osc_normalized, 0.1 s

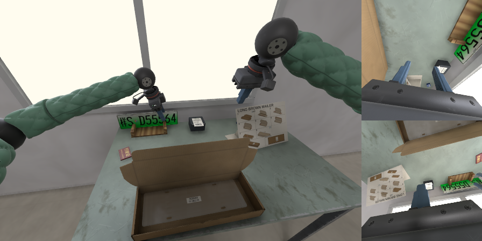R 574 -302 1327, 34 0 -94, -2 100 -1, 0. L 747 -3 1185, 16 -29 -94, 99 2 16, 57. Base. Camera 152 -14 1535, 83 -11 -55, -14 -99 0

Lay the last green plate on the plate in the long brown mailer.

[0.000, 0.000, 0.000, 0.000, 0.000, 0.000, 1.00, 0.127, 0.041, -0.055, 0.002, 0.015, 0.001, 0.06, 0.000, 0.000, 0.000]
